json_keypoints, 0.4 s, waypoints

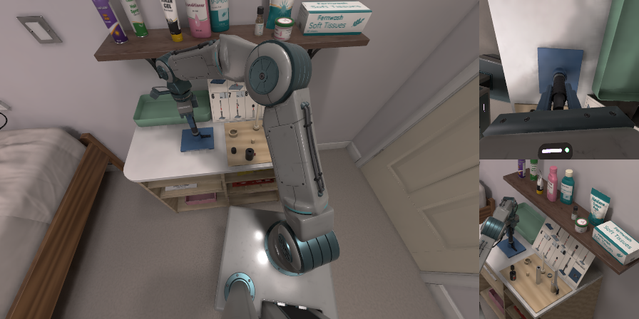R 459 417 820, 0 -1 -100, 93 37 0, 25. Camera -8 159 1305, 53 6 -84, 12 -99 0
{"arm": {"points": [458.5, 417.3, 939.8, 437.9, 408.2, 819.8, 479.6, 424.9, 819.8]}}

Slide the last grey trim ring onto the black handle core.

{"arm": {"points": [458.5, 417.6, 942.9, 430.0, 405.3, 822.9, 487.5, 428.4, 822.9]}}
